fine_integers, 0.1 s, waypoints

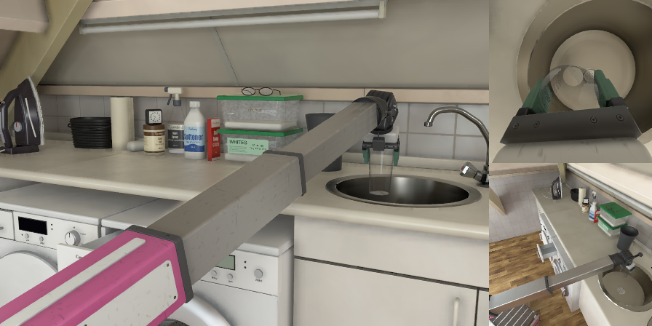R 931 -867 1043, 40 -22 -89, -48 -88 0, 73. Camera -503 -307 1281, 98 -10 -17, -10 -99 0
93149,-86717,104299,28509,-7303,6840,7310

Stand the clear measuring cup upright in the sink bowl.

93131,-86736,95299,28525,-7126,6874,6741
